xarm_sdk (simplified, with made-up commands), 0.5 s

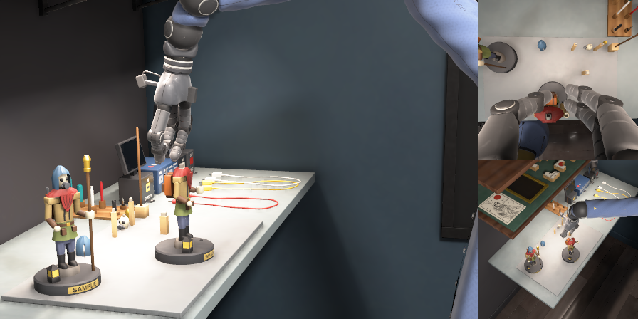R 864 -125 233, 21 3 -98, 24 -97 2, 22, tips 0 -23 175, 15 21 177, -15 22 177. Base. Camera -166 1153 548, 54 -82 -20, -84 -55 -2
arm.set_servo_cartesian([864.0, -124.6, 232.7, 178.9, -12.0, 14.0])
arm.set_gripper_position(122)
arm.move_thumb(0.0, -22.7, 175.3)
arm.move_index(15.2, 21.4, 177.3)
arm.move_middle(-15.2, 21.9, 177.3)
base.move(0.0, 0.0, 0.0)

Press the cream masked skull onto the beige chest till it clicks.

arm.set_servo_cartesian([925.9, -152.5, 186.6, 183.6, -7.4, -18.7])
arm.set_gripper_position(140)
arm.move_thumb(0.0, -24.7, 176.3)
arm.move_index(15.2, 23.4, 178.3)
arm.move_middle(-15.2, 22.9, 178.3)
